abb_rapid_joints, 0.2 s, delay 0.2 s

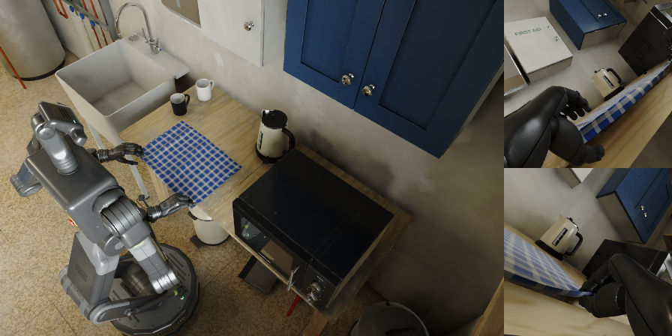R joints -1 22 -72 108 -83 -94 94, 310 -111 873, 73 -29 -61, 57 -23 79, 0, tips 15 39 125, 21 50 126, 4 48 126, -13 47 122, -27 86 110. L joints -33 27 11 101 140 -49 -117, 303 258 869, 63 -53 -57, -44 37 -82, 58, tips 15 -11 125, 21 -83 125, 4 -83 125, -12 -84 122, -27 -85 109. Torso joints 379. Camera -132 -910 2261, 44 42 -80, 68 -73 0
T_ROB_R: MoveAbsJ [-0.8,22.5,-71.6,107.9,-82.7,-94.4,93.9], vmax, fine, tool0;
T_ROB_R: g_MoveTo 0.0;
T_ROB_R: Set_thumb [14.6,39.3,124.7];
T_ROB_R: Set_index [21.2,49.9,125.5];
T_ROB_R: Set_middle [4.4,48.2,125.9];
T_ROB_R: Set_ring [-12.5,47.2,121.6];
T_ROB_R: Set_little [-27.3,85.9,109.6];
T_ROB_L: MoveAbsJ [-33.4,27.2,11.2,101.2,140.1,-48.6,-116.6], vmax, fine, tool0;
T_ROB_L: g_MoveTo 57.7;
T_ROB_L: Set_thumb [14.9,-10.6,124.6];
T_ROB_L: Set_index [21.1,-83.2,125.3];
T_ROB_L: Set_middle [3.8,-83.5,125.1];
T_ROB_L: Set_ring [-12.3,-84.0,122.0];
T_ROB_L: Set_little [-27.5,-85.5,109.1];
Set_torso [378.6];

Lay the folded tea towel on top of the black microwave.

T_ROB_R: MoveAbsJ [-0.8,22.5,-71.7,107.8,-82.8,-94.4,94.0], vmax, fine, tool0;
T_ROB_R: Set_thumb [20.3,76.6,104.4];
T_ROB_R: Set_index [18.8,27.8,114.5];
T_ROB_R: Set_middle [5.7,36.9,119.2];
T_ROB_R: Set_ring [-12.5,47.5,121.6];
T_ROB_L: MoveAbsJ [-28.4,28.5,8.3,98.2,140.1,-47.0,-115.8], vmax, fine, tool0;
T_ROB_L: g_MoveTo 57.4;
T_ROB_L: Set_thumb [15.0,-10.2,124.2];
T_ROB_L: Set_index [21.1,-83.1,125.3];
T_ROB_L: Set_middle [3.9,-83.7,125.1];
T_ROB_L: Set_ring [-12.3,-84.2,122.0];
T_ROB_L: Set_little [-27.4,-85.3,109.1];
